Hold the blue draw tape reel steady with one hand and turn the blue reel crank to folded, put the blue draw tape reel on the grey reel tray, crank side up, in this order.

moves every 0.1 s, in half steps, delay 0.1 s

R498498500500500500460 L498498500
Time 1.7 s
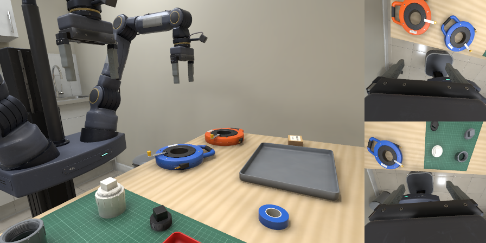C513 R450500376500600500452500412110e371443375 L502508462500600500452500412110e438443507

R503506506500496498460 L501506494500496502500
R510520515499488492460 L507518483501488504500
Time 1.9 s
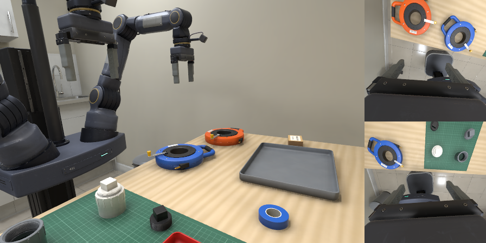C513 R450499376500600500452500412110e371443375 L503508462500600500452500412110e438443507

R518534526500480488500 L517530469501480508500
R524544535500474484460 L522540458500474510500
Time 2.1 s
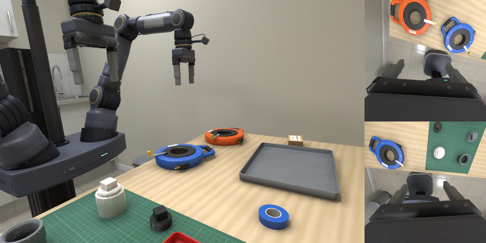C513 R452502378503600499457501410087e371443375 L504510460498600500457499410110e440444505

R528550538499470480460 L525548452500470512500
R528550540499470480464 L525550452500468512500
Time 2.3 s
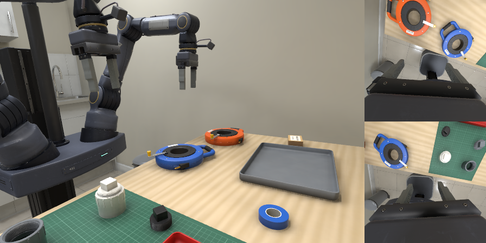C513 R455507382509600500466503406058e371443375 L506515455493600500466498406110e445445501

R528550540499470480500 L525552450500468512500
R528552540499468480500 L525552450500468512500
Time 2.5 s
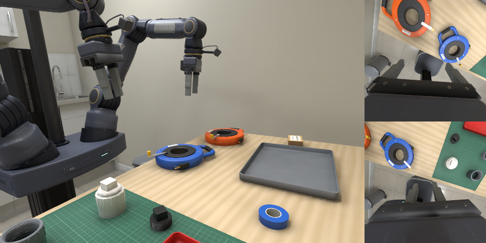C513 R458513386516599501477505403030e371443375 L509520450489599499478497403110e451448496

R528554540499468478500 L525552452500468512500
R528554538501468478500 L523554450500466512500
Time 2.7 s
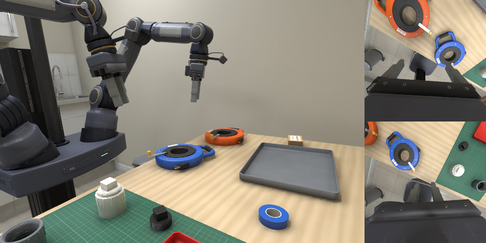C513 R461518390523597503489505401030e372443375 L512526445484599498489496401110e456451491

R526554538501468480500 L523556450500466512500
R524554539499470480500 L521554452500468512500
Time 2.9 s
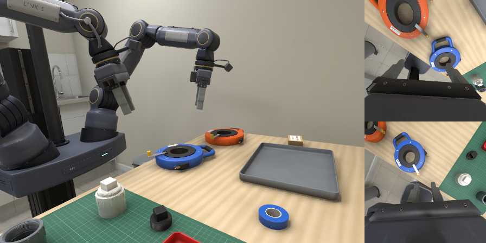C513 R464524394530595506501506400030e374443374 L515532439480598496502496400110e462455486

R524556537499470480500 L519556455500470512500
R524556535499468480500 L517558455500468512500
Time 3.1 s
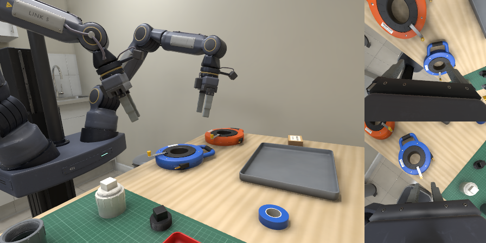C513 R467530398536593509512504401030e376444374 L517537434476597494513497401110e466460481

R521556529499470480500 L512558458500470512500
R516556528499472482500 L506556463500470512500
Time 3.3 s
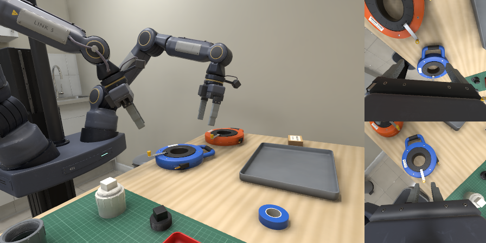C513 R470537401541590513524503403030e379445373 L519544430472596491525498403110e471465477

R511550519500480486500 L502550471501478508500
R506542511501488492500 L497542482501488504500
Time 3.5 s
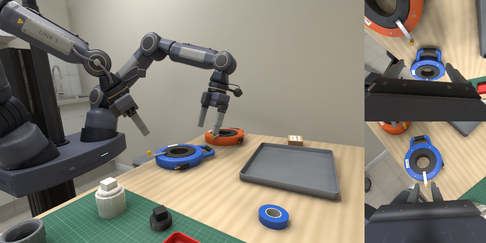C513 R472544404545587517535501406030e385447371 L520551425469594488536500407110e475472473

R501528506499494496500 L495526491
L495512497
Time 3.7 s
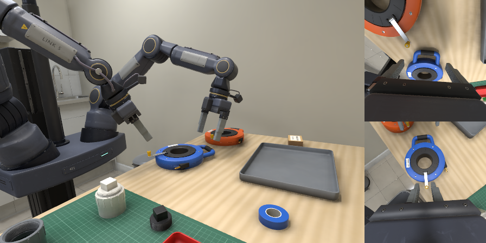C513 R472547405546587519537500407030e386448371 L519554424468594488538501407110e475473472

R498500502
hold
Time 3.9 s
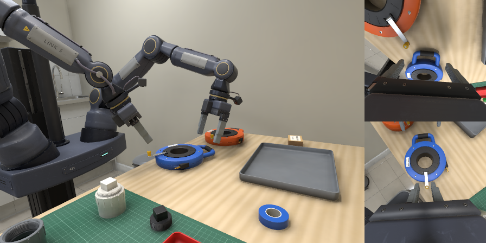C513 R472548405546587518537500407030e388448371 L519555424468594487538500407110e476473472

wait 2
L498496502
R498498500 L496496503
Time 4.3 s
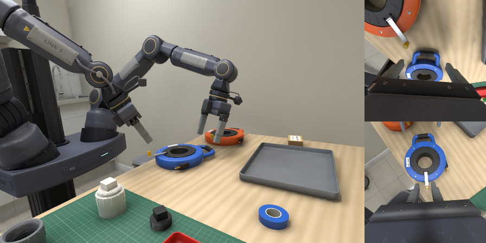C513 R472548405546587518537500407030e388448371 L519555424468594487537500407110e476474472

hold
hold
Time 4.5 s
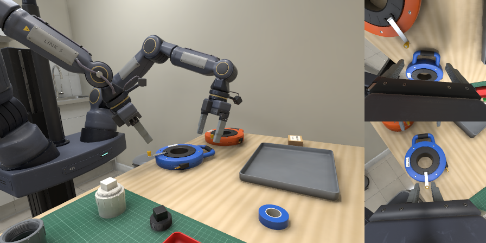C513 R472547405546587518537500407030e388448371 L519555424468594487537500407110e475473472

L498500498
R497504496 L493508495
R497512492 L488520490
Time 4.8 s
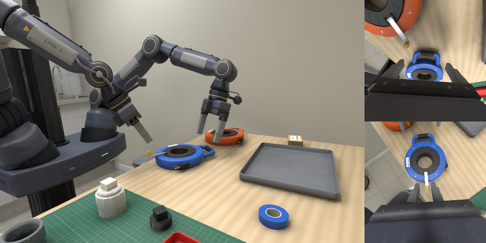C513 R472547405546587518537500407030e388448371 L519555424468594487537500407110e475473472

R495522495 L484532488
R495528497502500500500 L484538490
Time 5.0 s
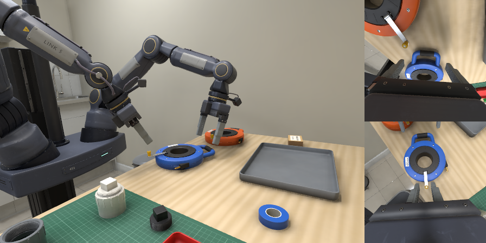C513 R472549404546587518537500407030e388448371 L518557423468594487537500407110e476474472

R498528500 L485536494
R498526500 L487532494
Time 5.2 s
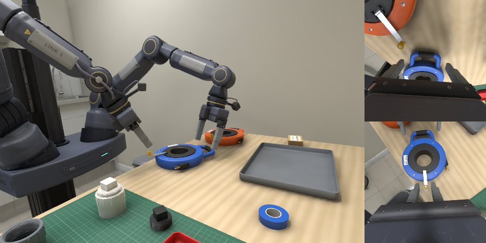C513 R472552404546587519537500407030e390449371 L517561422468594487537500407110e476474471

R498522500 L489526496
R498518500 L491520497498500500460
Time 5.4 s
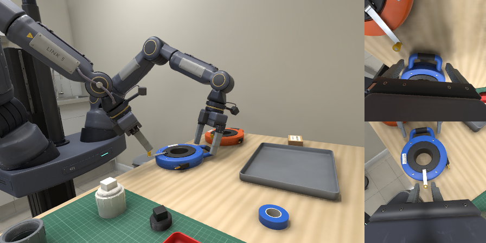C513 R472554404546587519537501407030e392450371 L515564421468594487537500407110e476475470

R498514500 L494508501498500500460
R498510500 L496502501500500500460
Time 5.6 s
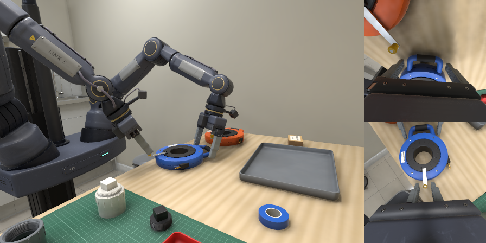C513 R472557404546587519537501407030e393450371 L515567421468594487537500407110e477476470

R498506500 L498498500500500500460
L498498500500500500490
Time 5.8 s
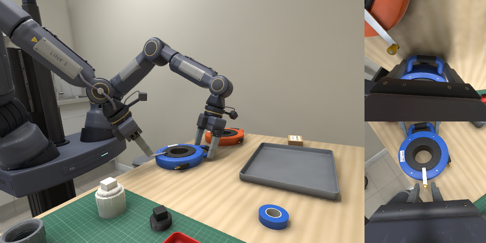C513 R472558404546587519537501407030e394451371 L514567421468594487537500407095e477476470

L498498500500500500490
R498498500500500498480 L498498500500500500490
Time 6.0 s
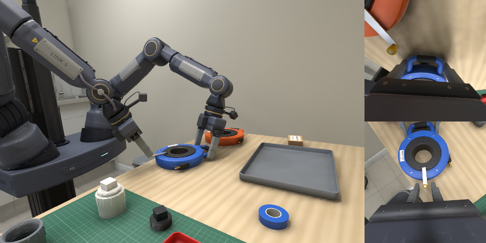C513 R472558404546587519537501407030e394451372 L514567421468594487537500407095e477476470

hold
hold
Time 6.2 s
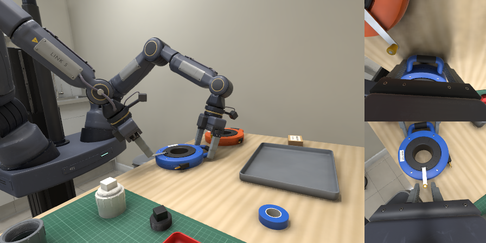C513 R472558404547586519537500407030e394451372 L514567421468594487537500407095e477476470

hold
hold
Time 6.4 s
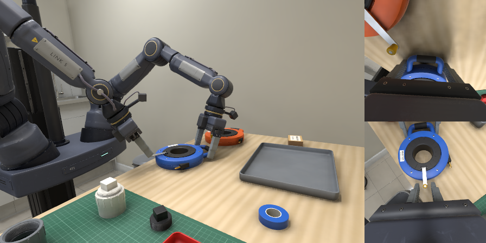C513 R472558404547586519537500407024e394451372 L514567421468594487537500407095e477476470

hold
hold
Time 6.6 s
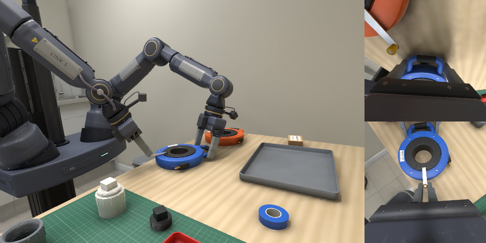C513 R472558404547586519537500407011e394451372 L514567421468594487537500407095e477476470

hold
R503486504
R509474505
R520462509
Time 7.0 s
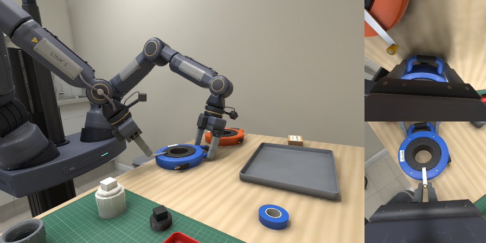C513 R472558404547586519537500407011e394451372 L514567421468594487537500407095e477476470

R528460512500500500500
R537464517
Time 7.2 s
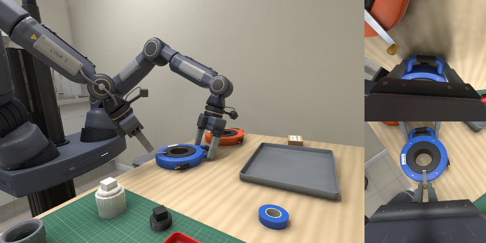C513 R474554405547586519537500407012e393450371 L514567421468594487537500407095e477476470

R542472520500500500497
R548482521500500500507 L496498501500500500500
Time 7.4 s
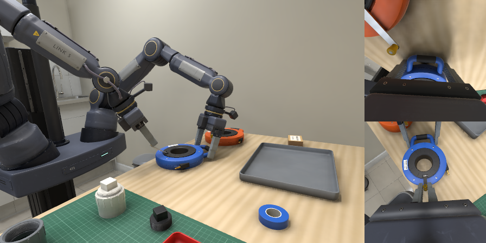C513 R477550406546587519537500407012e393450372 L515567421468594487538500407095e477476470

R548492523
R548504521
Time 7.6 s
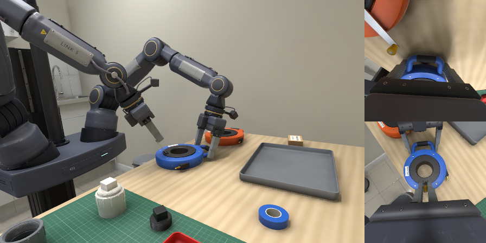C513 R482548408546587519537500407012e396451373 L514567421468594487537500407095e477476470

R545516519
R541526518
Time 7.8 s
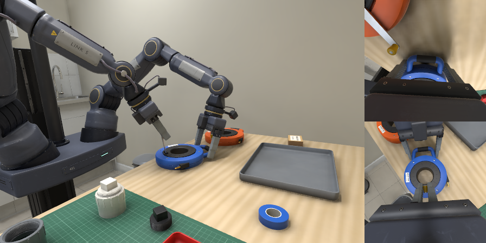C513 R489549411546587519537500407011e403454375 L514567421468594487537500407095e477476470

R537534515
R528542512
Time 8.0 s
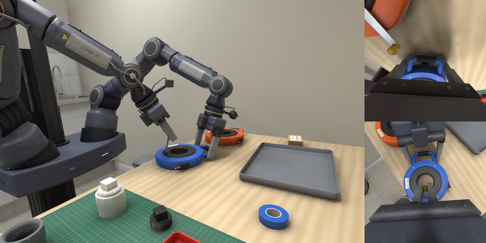C513 R492551412546587519537500407012e405455375 L514567421468594487538500407095e477476470

R520548509
R511550504
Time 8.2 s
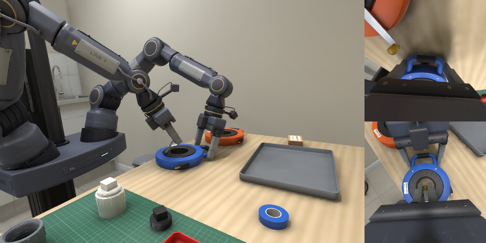C513 R496555414546587519537500407012e410458377 L514567421468594487538500407095e477476470

R502548502
R496538499
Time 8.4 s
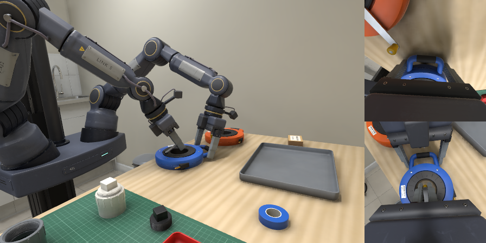C513 R497560414547586519537500407012e413461378 L514567421468594487537500407095e477476470

R494526499
R496514499
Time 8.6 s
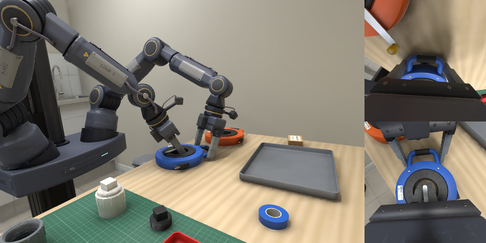C513 R497565414547586519537500407011e416462379 L514567421468594487538500407095e477476470

hold
hold
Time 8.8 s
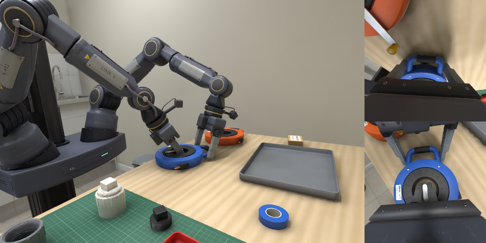C513 R497566414547586519537500407011e416463379 L514567421468594487538500407095e477476470

R498498500500500500500
hold
hold
hold
R498498500500500500510
R498498500500500500508
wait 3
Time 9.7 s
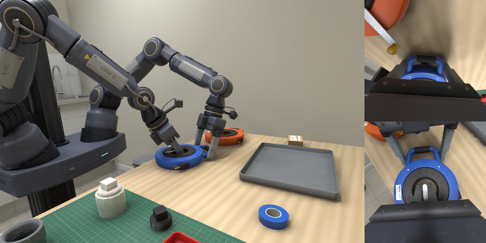C513 R497566414547586519537500407011e416463379 L514567421468594487538500407095e477476470

hold
hold
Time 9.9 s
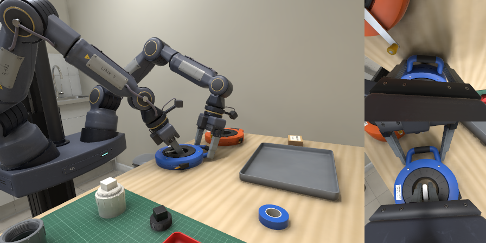C513 R497566414547586519537500407019e416463379 L514567421468594487538500407095e477476470

hold
R498492500 L500498500500500500515
R498472498
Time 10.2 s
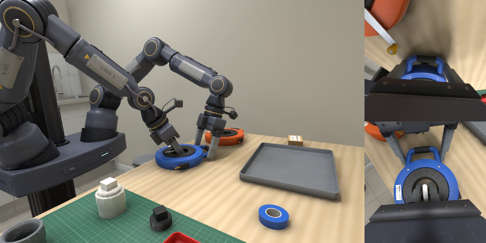C513 R497566414547586519537500407019e416463379 L514567421468594487538500407095e477476470

R495450495 L498498500
R489430483
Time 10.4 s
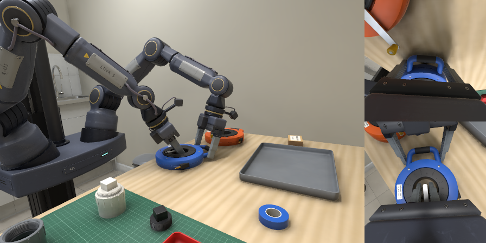C513 R497564414546586519537500407019e415462379 L514567421468594487537500407095e477476470

R481422471 L498488500
R473420456 L502466502502500498500
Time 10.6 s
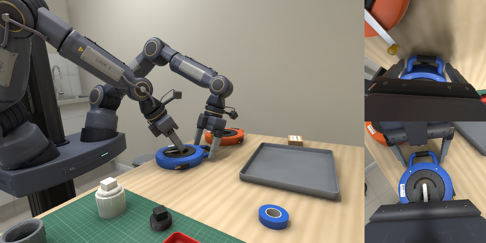C513 R496557413547586519537500407019e411459377 L514567421468594487538500407110e477476470

R467426444 L507448503501504492500
R464432437 L503444504503510481500
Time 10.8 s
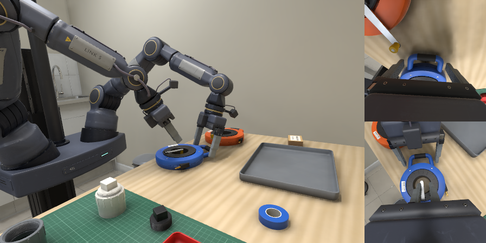C513 R494549409547586519537500407019e404456373 L515565421468594487538500407110e476475470

R464438437 L497450505504514471460
R462440437 L491452505505516465460
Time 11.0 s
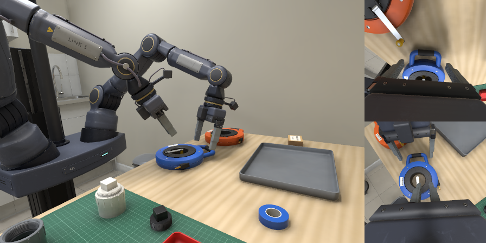C513 R490541402547586519537500407019e397454369 L516559422473596489535498406110e473470471

R465448443 L485454508505516465460
R472460452 L477460508505516465500
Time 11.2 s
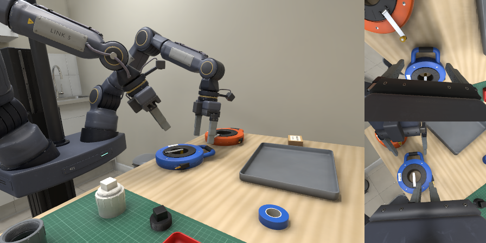C513 R487535395547586519537500407019e390452366 L515554422485598491529496404110e468464472

R483472466 L471466509507516465461
R491484483 L465474509507518465500
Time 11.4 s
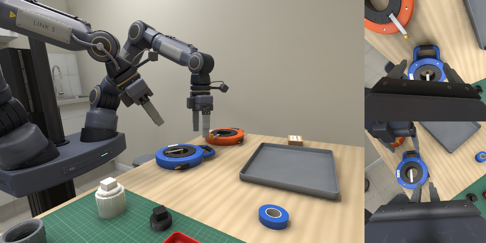C513 R483531390547586519537500407019e385451364 L513550423497600493522494403089e461457474

L461482510505518465500
R498500502 L459490510505516465500
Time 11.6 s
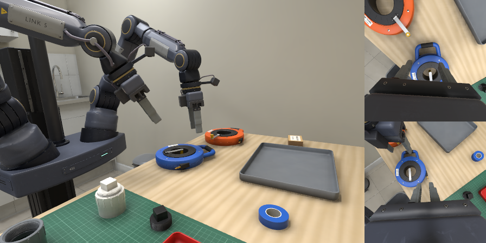C513 R482529387547586519537500407019e383450363 L509547424510599495515494401070e454452476

L457498511505516465500
L459510508505516465500
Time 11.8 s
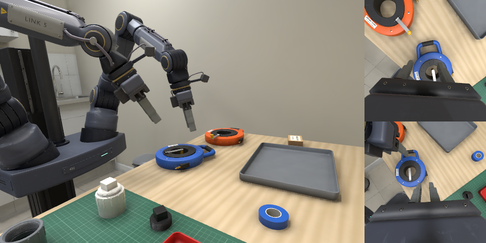C513 R482529388547586519537500407019e383450363 L505546425522597496509494401064e448448478

L467520507507516465500
L475528506507516467500
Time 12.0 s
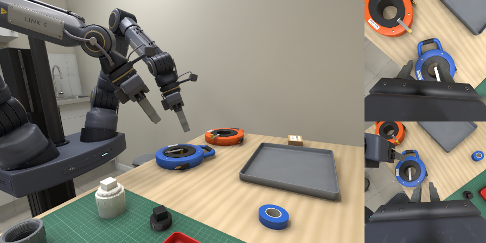C513 R482529388547586519537500407019e383450364 L501547426534594496502495400064e442445478

L483530505506514471500
L490526504503512477500
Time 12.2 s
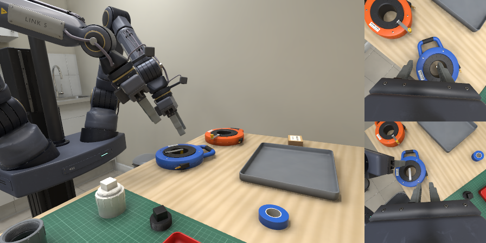C513 R482529388547586519537500407019e383450364 L499549426545589496496497400064e437444474

L496518501502508484500
hold
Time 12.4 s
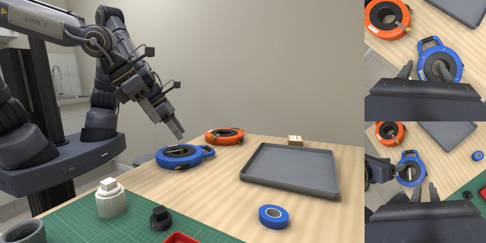C513 R482529388547586519537500407019e383450364 L497553426553585494491499400064e432444468

hold
hold
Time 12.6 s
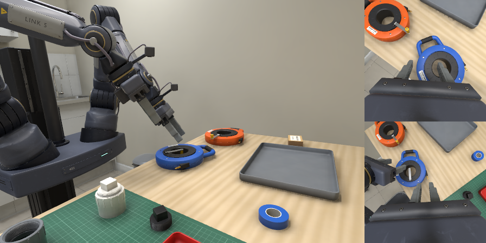C513 R482529388547586519537500407019e383450364 L497554426555583494489500401064e430444465

hold
L496514503
